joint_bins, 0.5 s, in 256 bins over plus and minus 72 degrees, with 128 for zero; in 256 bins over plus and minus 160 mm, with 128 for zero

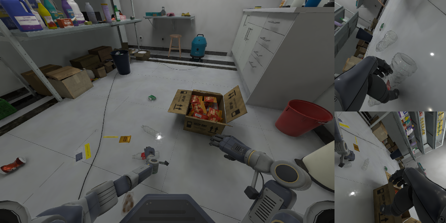R joints 22 0 18 132 55 -97 -67, 381 -241 411, 47 0 -88, 62 71 33, 66, tips 15 6 124, 21 87 125, 4 88 125, -13 88 122, -28 89 109. L joints 6 27 -69 35 -39 -46 86, 544 146 24, 18 36 -92, -98 -2 -20, 46, tips 16 -17 124, 21 -76 125, 4 -79 125, -13 -79 121, -28 -90 109. Torso joints 24. Base. Head 0 42. Camera 115 0 892, 74 0 -67, 0 -100 0

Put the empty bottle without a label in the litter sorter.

126 130 126 130 125 130 134 175 128 128 128 128 128 128 128 128 128 128 128 128 128 128 128 159 119 122 170 133 116 93 78 128 128 128 128 129 128 128 130 128 128 130 128 128 128 128 128 128 128 128 128 128
